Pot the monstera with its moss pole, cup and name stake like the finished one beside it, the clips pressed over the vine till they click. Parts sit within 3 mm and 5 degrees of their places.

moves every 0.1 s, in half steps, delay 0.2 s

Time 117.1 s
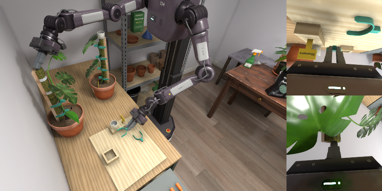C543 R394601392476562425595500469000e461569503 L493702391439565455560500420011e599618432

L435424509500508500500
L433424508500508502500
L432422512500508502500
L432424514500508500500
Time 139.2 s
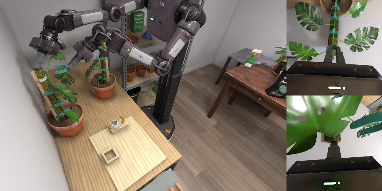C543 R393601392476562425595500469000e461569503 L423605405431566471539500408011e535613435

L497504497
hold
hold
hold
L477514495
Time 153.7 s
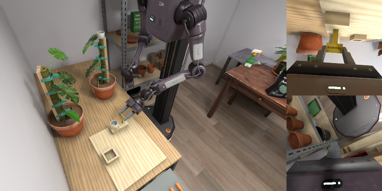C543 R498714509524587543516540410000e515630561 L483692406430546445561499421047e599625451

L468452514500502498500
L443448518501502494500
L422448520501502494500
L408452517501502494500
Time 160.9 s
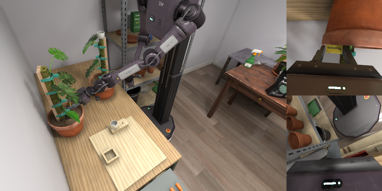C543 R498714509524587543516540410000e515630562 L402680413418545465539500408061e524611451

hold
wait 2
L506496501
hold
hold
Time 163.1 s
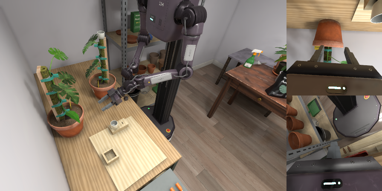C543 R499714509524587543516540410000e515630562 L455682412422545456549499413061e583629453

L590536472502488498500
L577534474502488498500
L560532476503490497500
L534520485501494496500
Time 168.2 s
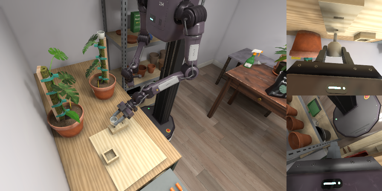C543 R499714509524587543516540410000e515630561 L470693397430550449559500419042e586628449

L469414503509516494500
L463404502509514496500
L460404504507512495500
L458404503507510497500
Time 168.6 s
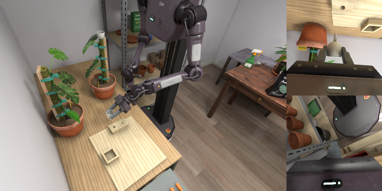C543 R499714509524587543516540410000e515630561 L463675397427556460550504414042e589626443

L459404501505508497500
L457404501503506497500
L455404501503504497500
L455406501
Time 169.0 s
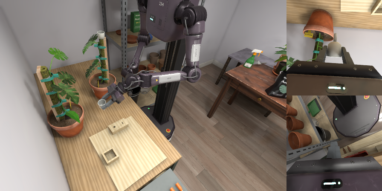C543 R498714509524587543516540410000e515630561 L455656397427559466545505411042e584625439

L455406499502502498500
L453408498503502497500
L451408498501502496500
L451408498499502496500
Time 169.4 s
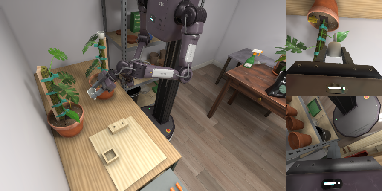C543 R498714509524587543516540410000e515630561 L445635396427561469544506410042e571625437

L449408497
L450410495499500496500
L450410495499502494500
L448410495499502494500
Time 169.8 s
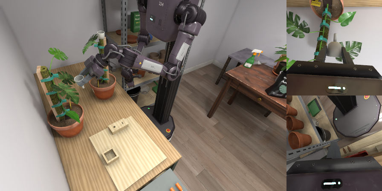C543 R498714509524587543516540410000e515630562 L433616394429563469543505410042e551621436

L448410495499502496500
L448414493499502496500
L452420494499502494500
L462434496499502494500
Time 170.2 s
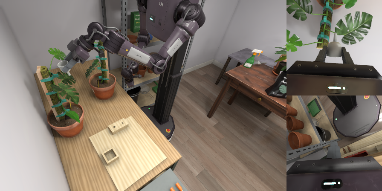C543 R498714509524587543516540410000e515630562 L421596392431566470542502409042e531610434

L474454497
L488476499498502500500
L500490502
hold
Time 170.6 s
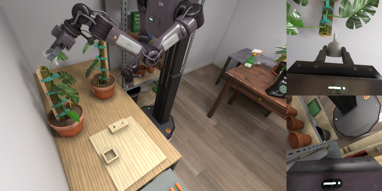C543 R498714509524587543516540410000e515630562 L413584391433569471541500409042e519596432

hold
hold
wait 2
L503500503
hold
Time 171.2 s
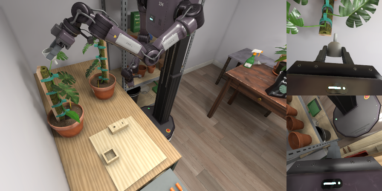C543 R498714509524587543516540410000e515630562 L413583391433568471540500408042e518595431

hold
hold
L486502507496500507500
L468508514495500515500
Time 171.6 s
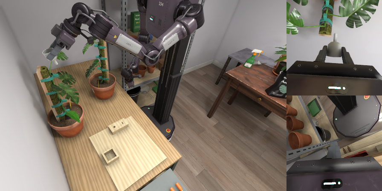C543 R498714509524587543516540410000e515630562 L413584391433568471540500408042e518596431

L460510516492502519500
L455510517491502523500
L457512517491502521500
L464512517492502519500
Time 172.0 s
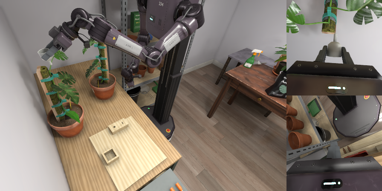C543 R498714509524587543516540410000e515630562 L406585393426559468539500408042e521597429

L471514510495502513500
L481518502
L492508500500500502500
hold
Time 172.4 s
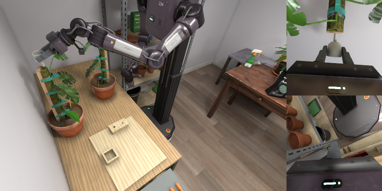C543 R498714509524587543516540410000e515630562 L398589395419549467538500408042e524598426

hold
hold
hold
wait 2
L503496503
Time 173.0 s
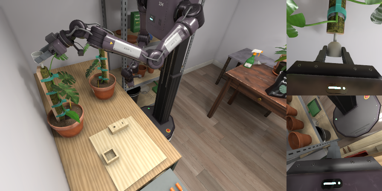C543 R498714509524587543516540410000e515630562 L397590395419548466539500408042e524598426

hold
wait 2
L501506504
L499512504
L500514502
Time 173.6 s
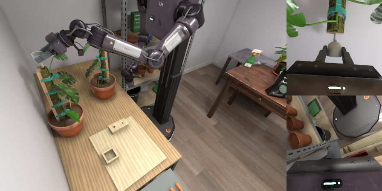C543 R498714509524587543516540410000e515630562 L397590395419548466538500408042e524598426

L502512502
L503508503
hold
hold
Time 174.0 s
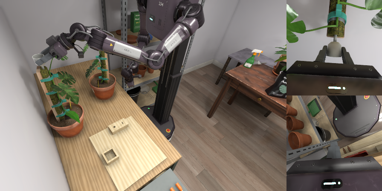C543 R498714509524587543516540410000e515630562 L397594396419548466539500408042e525599426

L502508502
L502516502
L502520502
L502520502
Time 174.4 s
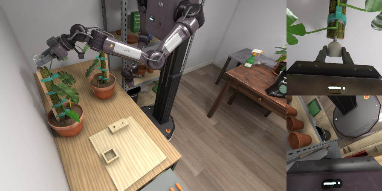C543 R498714509524587543516540410000e515630562 L397596396419548466539500408042e525599426

hold
hold
hold
L493500496
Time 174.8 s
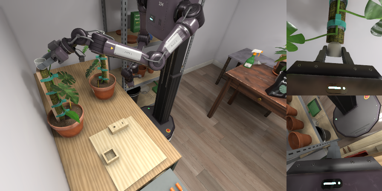C543 R498714509524587543516540410000e515630562 L396598396419548466538500408042e526600426

L483500494
L477500493498502500500
L477500493
L487500495500500500500
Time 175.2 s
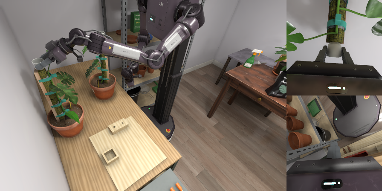C543 R499714509524587543516540410000e515630562 L394598395419548467538500408042e524598426

L498502500
L507502504
L513502507e508504493
L517502508
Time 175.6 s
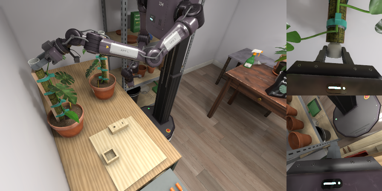C543 R498714509524587543516540410000e515630562 L391598393419548467538500407042e522596427

L517500506
L511500504
hold
hold
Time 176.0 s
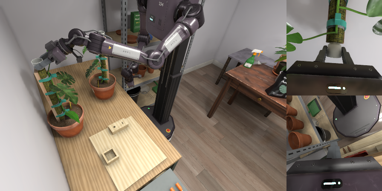C543 R498714509524587543516540410000e515630562 L394598394419548467538500407042e524598426

hold
L502500502500500500519
hold
hold
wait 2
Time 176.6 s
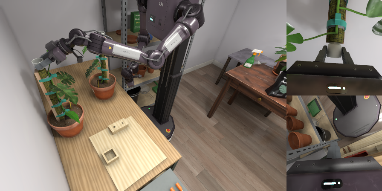C543 R498714509524587543516540410000e515630562 L394599395419548467538500407057e525598426

hold
hold
hold
hold
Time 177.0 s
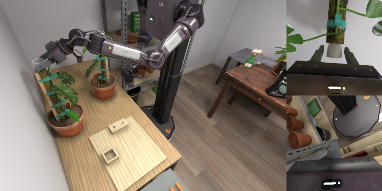C543 R498714509524587543516540410000e515630562 L394598395419548467538500407061e525598426

R502500500500500500530 L521486509
L539476517
L553470522
R502498502 L557466522
L557466522
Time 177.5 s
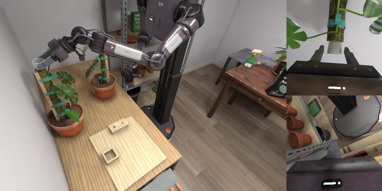C543 R498714509524587543516540410009e516630562 L400595397419548467538500407061e529602425

L555466522500500498500
L555466522
L552468523
L545474520
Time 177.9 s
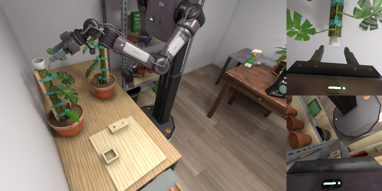C543 R499714509524587543516540410030e515630562 L411589401419548467538500407061e533607427

L535478516
L519488508
L505496503
hold
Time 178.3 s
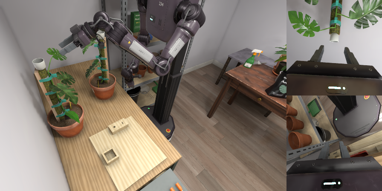C543 R499714509524587543516540410030e515630562 L420583405419548467538500407061e535611431

hold
hold
hold
R502500500
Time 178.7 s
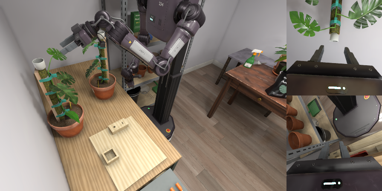C543 R498714509524587543516540410030e515630562 L421583405419549467538500407061e534611431

R500500498
hold
hold
hold
hold
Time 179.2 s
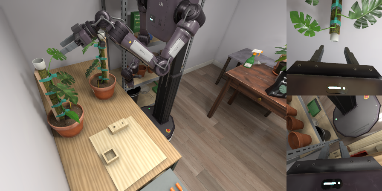C543 R498714509524587543516540410030e515630561 L421583405419549467538500407061e534611431

hold
hold
hold
hold
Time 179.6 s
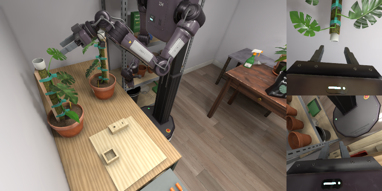C543 R498714509524587543516540410030e515630561 L421583405419549467538500407061e534611431

hold
hold
hold
hold
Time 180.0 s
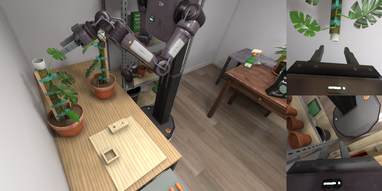C543 R498714509524587543516540410030e515630561 L421583405419549467538500407061e534611431

done
